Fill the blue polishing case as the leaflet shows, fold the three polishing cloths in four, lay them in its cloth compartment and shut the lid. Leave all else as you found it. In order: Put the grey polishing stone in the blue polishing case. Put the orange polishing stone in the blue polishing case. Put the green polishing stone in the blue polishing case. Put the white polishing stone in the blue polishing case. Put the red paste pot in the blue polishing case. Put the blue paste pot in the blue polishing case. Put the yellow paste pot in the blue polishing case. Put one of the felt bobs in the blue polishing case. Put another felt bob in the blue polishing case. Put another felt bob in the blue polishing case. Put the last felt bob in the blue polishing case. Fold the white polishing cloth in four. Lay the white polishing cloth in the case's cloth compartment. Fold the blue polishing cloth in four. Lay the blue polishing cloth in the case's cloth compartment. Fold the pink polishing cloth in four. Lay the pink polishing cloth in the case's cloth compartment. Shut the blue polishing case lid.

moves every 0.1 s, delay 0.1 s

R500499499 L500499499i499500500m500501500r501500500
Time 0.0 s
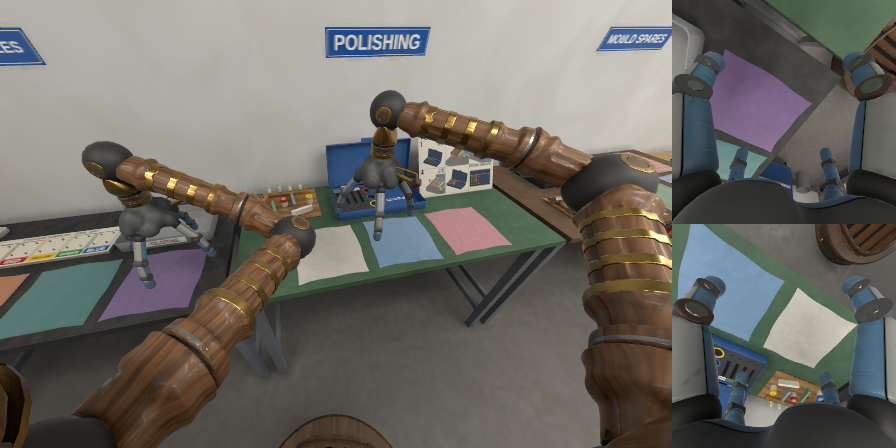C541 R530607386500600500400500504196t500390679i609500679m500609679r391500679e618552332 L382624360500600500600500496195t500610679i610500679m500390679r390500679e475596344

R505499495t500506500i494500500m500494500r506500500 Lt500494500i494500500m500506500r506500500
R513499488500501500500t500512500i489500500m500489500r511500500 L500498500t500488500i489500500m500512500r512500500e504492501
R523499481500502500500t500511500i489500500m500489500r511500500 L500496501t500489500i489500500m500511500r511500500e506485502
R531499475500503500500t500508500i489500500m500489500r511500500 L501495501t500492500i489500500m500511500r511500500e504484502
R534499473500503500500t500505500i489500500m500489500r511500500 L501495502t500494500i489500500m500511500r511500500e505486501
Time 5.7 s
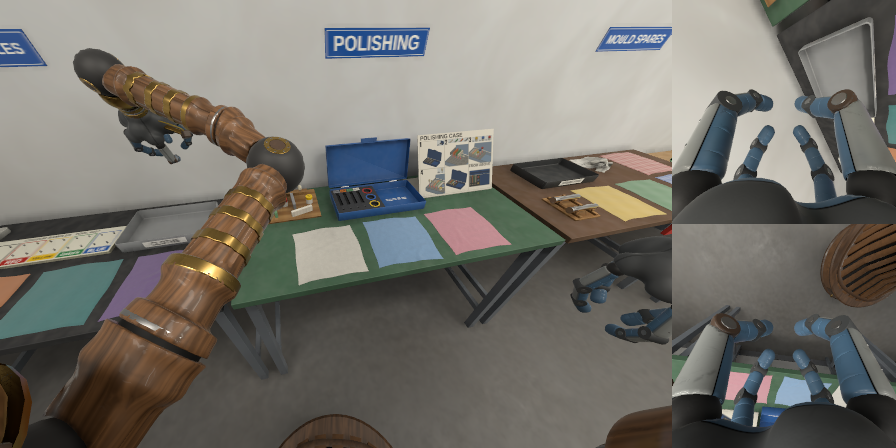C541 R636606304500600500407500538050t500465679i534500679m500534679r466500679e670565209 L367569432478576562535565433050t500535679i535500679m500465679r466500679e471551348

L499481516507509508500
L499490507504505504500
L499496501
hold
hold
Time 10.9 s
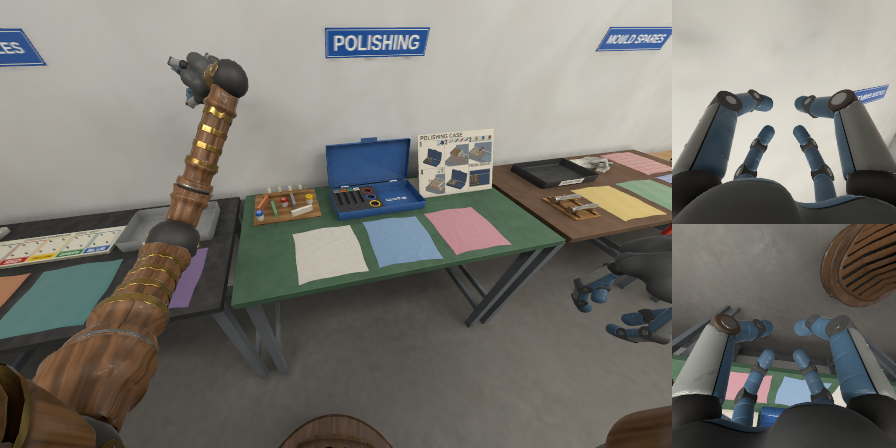C541 R636606304500600500407500538050t500465679i534500679m500534679r466500679e670565209 L390535459434515574455570445050t500535679i535500679m500465679r466500679e399597342

L508513500488512498500e471480492
L509513498489511498500e474481492
L510513496489512498500e475482491
L511515495488512498500e474481489
L511515493488512499500e477481490
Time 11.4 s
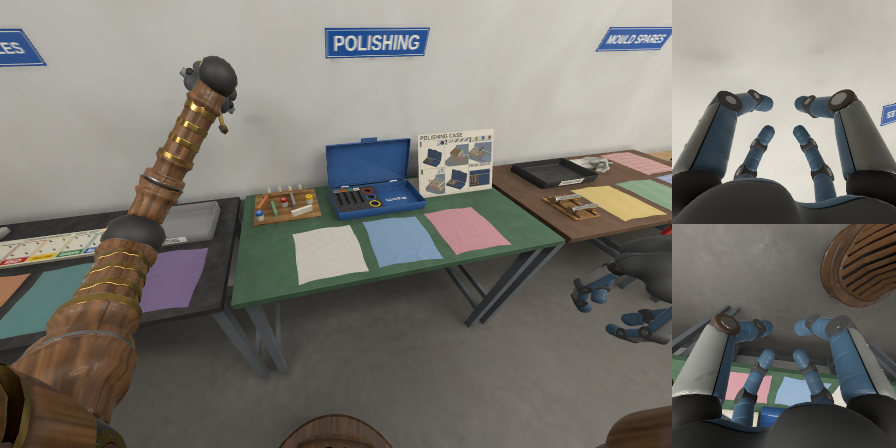C541 R636606304500600500407500538050t500465679i534500679m500534679r466500679e670565209 L396545459450532580444559442050t500535679i535500679m500465679r466500679e384587337

L511517490488511499500e478482489
L511519488488511498500e479482489
L510521486487510498500e479480488
L510523484486510498500e481481488
L508523482486509498500e481480487
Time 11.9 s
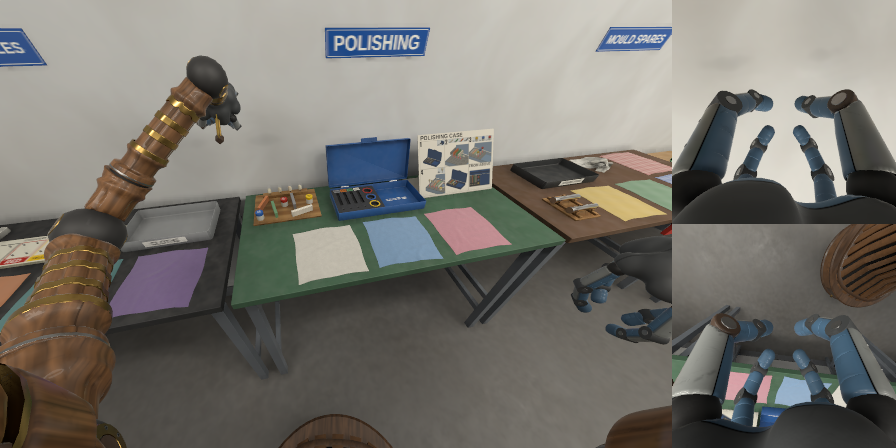C541 R636606304500600500407500538050t500465679i534500679m500534679r466500679e670565209 L403558453465551579434546441050t500535679i535500679m500465679r466500679e372578330

L506525479486508497500e482481487
L505526477486508497500e483485486
Re501498503 L504525476486508497500e484484487
L502526474486506497500e485483487
Re501502503 L500527472486505498500e486485487
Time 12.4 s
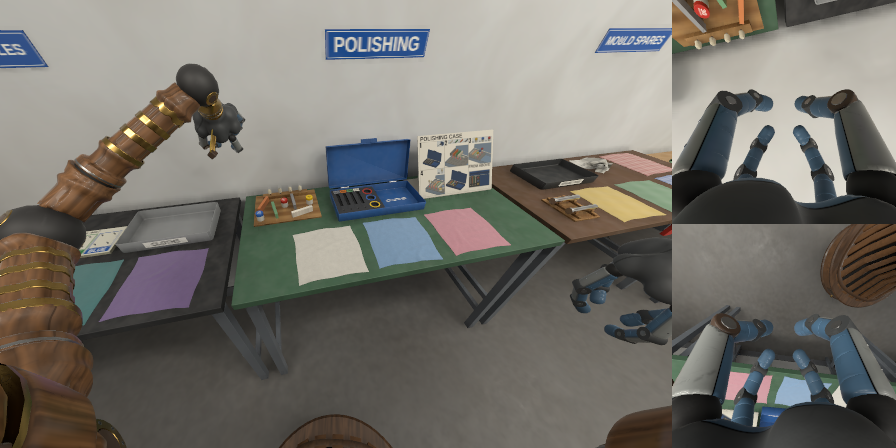C541 R636606304500600500407500538050t500465679i534500679m500534679r466500679e670565209 L406575441476570567428534439050t500535679i535500679m500465679r466500679e362570322

Re501500503 L499525471485505497500e488485487
L499524470485505497500e489486488
L498524470486504497500e489486487
L497521470487503496500e489484486
L497521469486502496500e492487489
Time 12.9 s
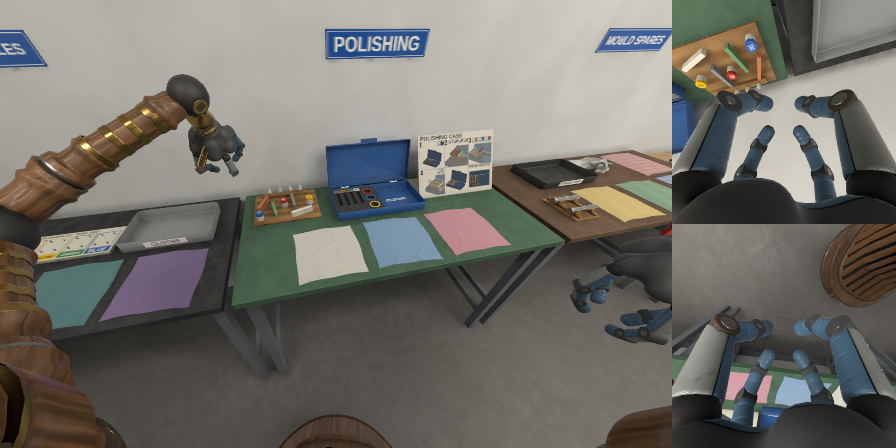C541 R636606304500600500407500538050t500465679i534500679m500534679r466500679e670565209 L406590425484586549425522437050t500535679i535500679m500465679r466500679e355562313

L497518468487502497500e493487490
L497518469487502497500e492487488
L496516470488502496500e493489489
L496514471489501496500e494491490
L496512472489501497500e495491491
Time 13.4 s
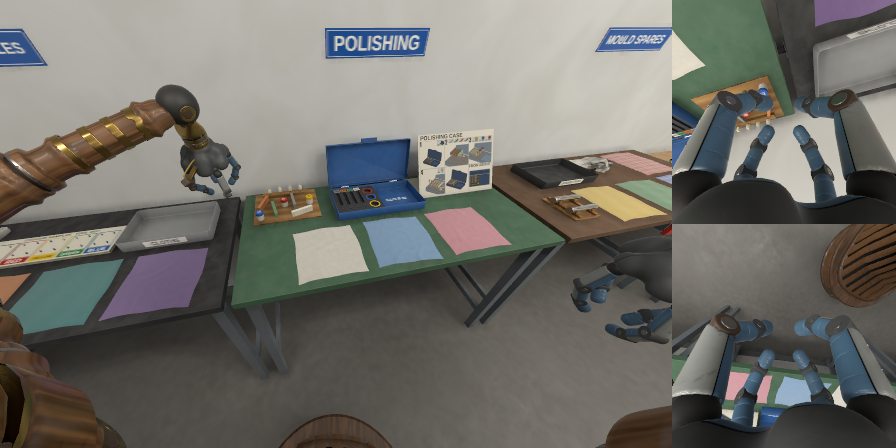C541 R636606304500600500407500538050t500465679i534500679m500534679r466500679e670565210 L404602408490595529425512435050t500535679i535500679m500465679r466500679e350557306

L497510473490501497500e495491491
L497510475491500497500e495492491
L497509476491500497500e497494494
L498507478491500497500e498493495
L498506480493499497500e498493495
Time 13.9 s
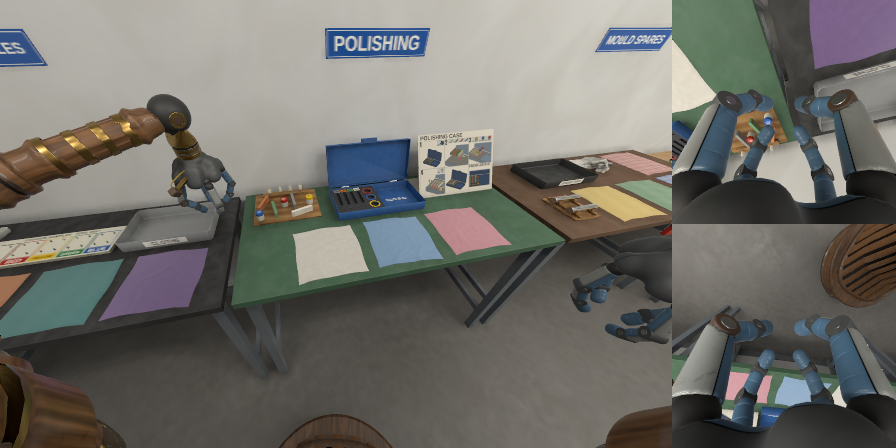C541 R636606304500600500407500538050t500465679i534500679m500534679r466500679e670565210 L403608393496599511425504433050t500535679i535500679m500465679r466500679e347553300

L498505482494499498500e498495495
L498505483494500498500e498495495
L498504486495500498500e499496497
L498502489496499498500e499498498
L499502491497499498500e499499498
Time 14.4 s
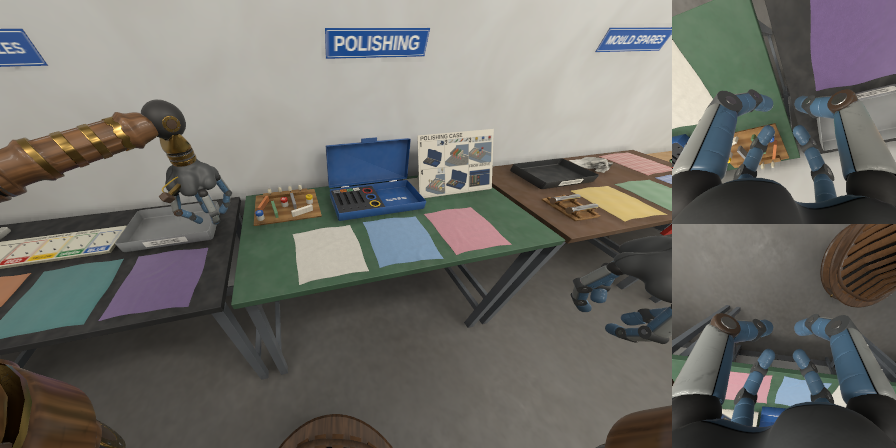C541 R636606304500600500407500538050t500465679i534500679m500534679r466500679e670565210 L402611385499600502427501432050t500535679i535500679m500465679r466500679e345550297

L499502493497500499500e500500500
L499501494e500500500
hold
hold
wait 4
L500499499
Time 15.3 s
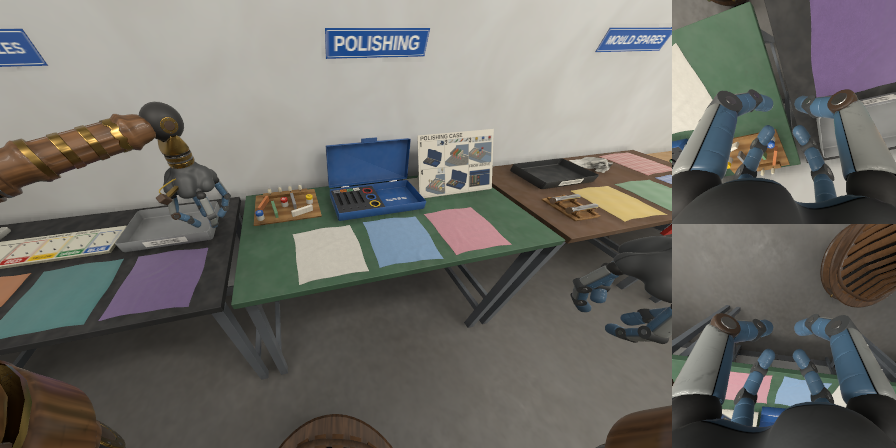C541 R636606304500600500407500538050t500465679i534500679m500534679r466500679e670565210 L402611384500600500426500432050t500535679i535500679m500465679r466500679e345550296

hold
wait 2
B503497502
B509491505
B516484509
B524478513
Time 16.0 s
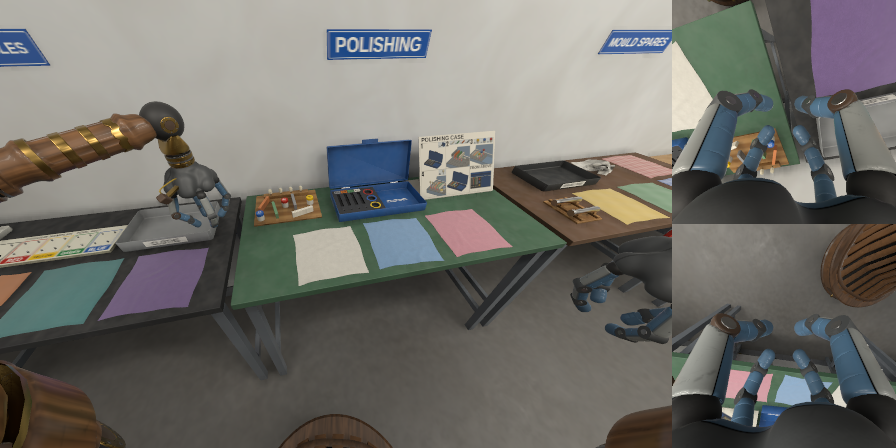C541 R637606304500600500408500538050t500465679i534500679m500534679r466500679e672565211 L402611384500600500426500432050t500535679i535500679m500465679r466500679e346550298

B531472516
B536466519
B540462523
B544459525
B547456526
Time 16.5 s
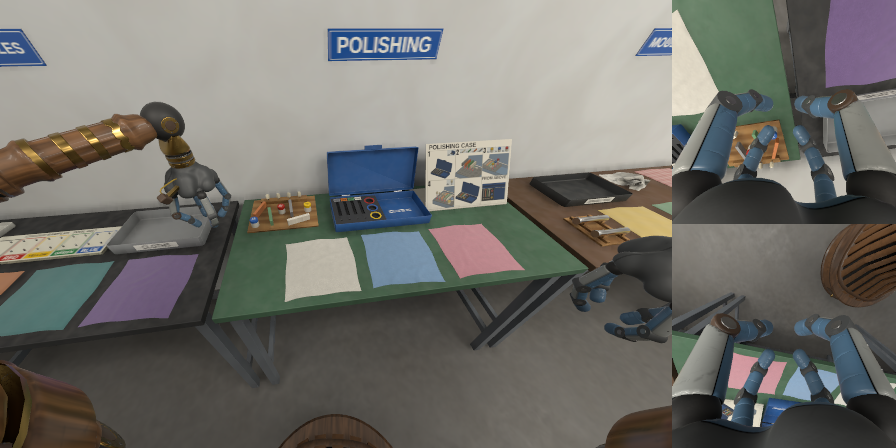C541 R636606304500600500407500538050t500465679i534500679m500534679r466500679e671565210 L402611384500600500426500432050t500535679i535500679m500465679r466500679e345550297

B548455526
B548455527
B548456526
B546458525
B541461523
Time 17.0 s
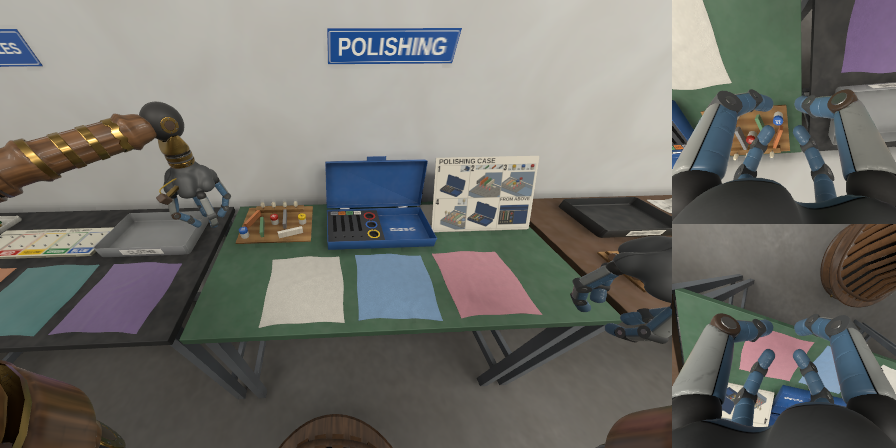C541 R636606304500600500407500538050t500465679i534500679m500534679r466500679e667565206 L402611383500600500426500432050t500535679i535500679m500465679r466500679e343550295

B536465521
B532471517
B526476514
B518482510
B511489506
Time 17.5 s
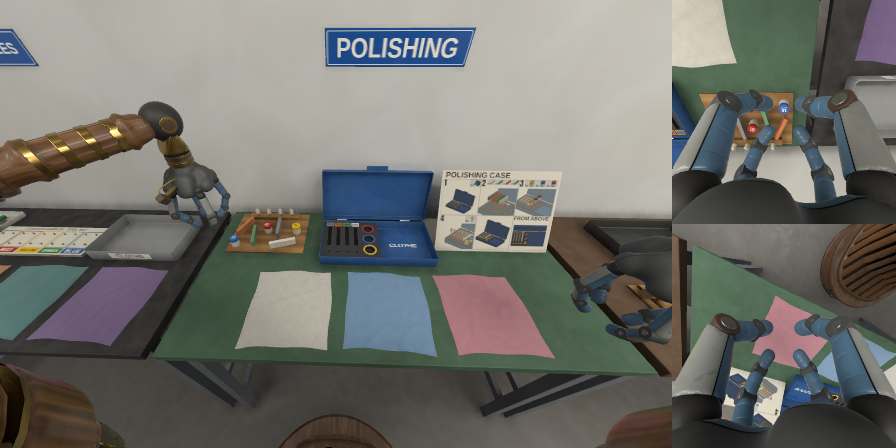C541 R636606303500600500407500538050t500465679i534500679m500534679r466500679e670565209 L402611383500600500426500432050t500535679i535500679m500465679r466500679e344549295

hold
hold
hold
hold
hold
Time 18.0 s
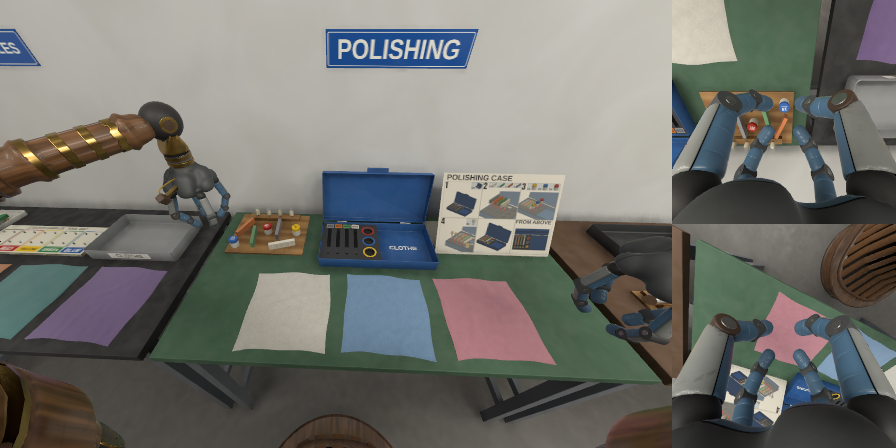C541 R636606304500600500407500538050t500465679i534500679m500534679r466500679e671565210 L402611384500600500426500432050t500535679i535500679m500465679r466500679e345550297

hold
hold
hold
L500500499
L506503506t500495500i495500500m500505500r505500500
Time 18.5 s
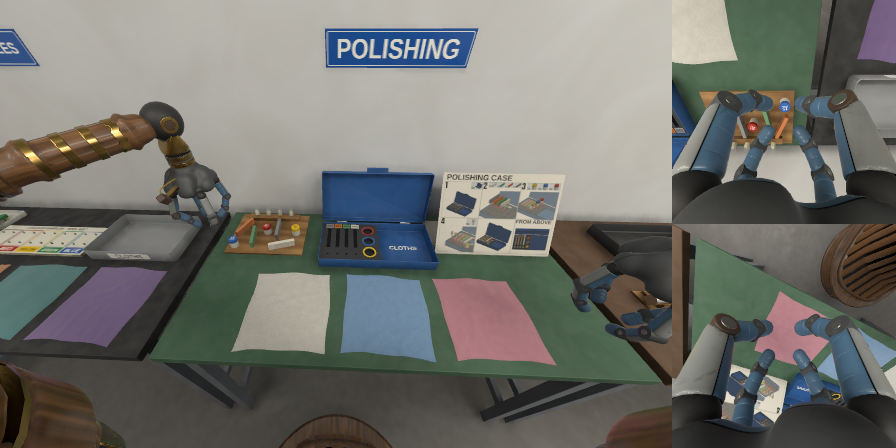C541 R636606304500600500407500538050t500465679i534500679m500534679r466500679e670565210 L402612384500600500426500432050t500535679i535500679m500465679r466500679e345550297

L513507513500499500500
R500500500 L521510520500498500500t500498499i496500499m500504499r504500499
L526512525500498500500t500489495i484500493m500516493r516500493
L528514526500498500500t500497499i495500498m500505498r505500498e522504531
L528514526501498500500t500492497i489500495m500511495r511500495
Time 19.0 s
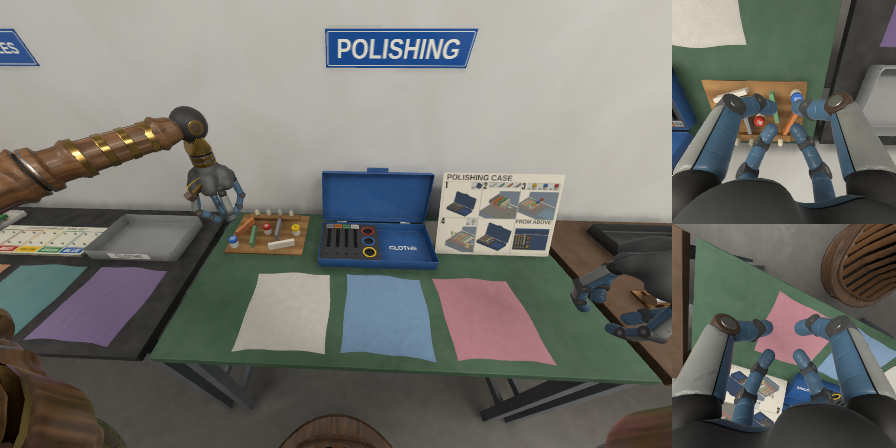C541 R636606304500600500407500538050t500465679i534500679m500534679r466500679e670565210 L414618395500600499429499430027t500524676i522500675m500478675r478500675e354553310

L527513526501498500500t500505503i508500504m500492504r492500504
L527513527501498500500i508500504m500492504
L527514527501498500500
L527514526501498500500t500502501e528507527
L527515526501498500500e528507524
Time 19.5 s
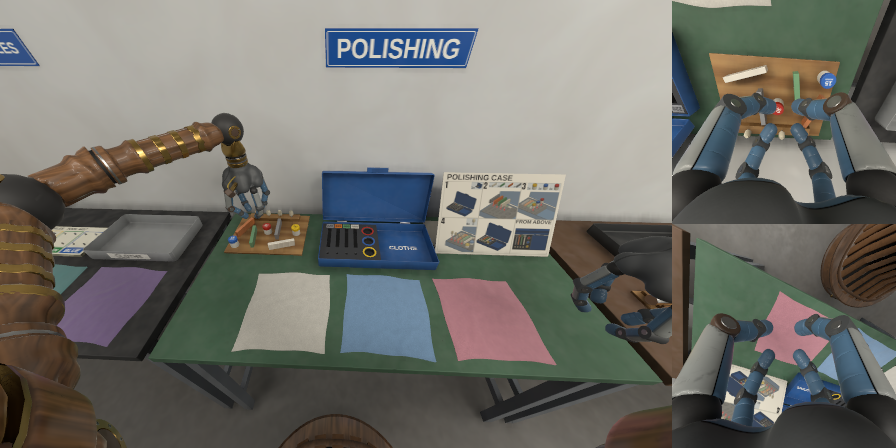C541 R636606304500600500407500538050t500465679i534500679m500534679r466500679e670565209 L429626411500600499431499427039t500529679i529500679m500471679r471500679e368557326

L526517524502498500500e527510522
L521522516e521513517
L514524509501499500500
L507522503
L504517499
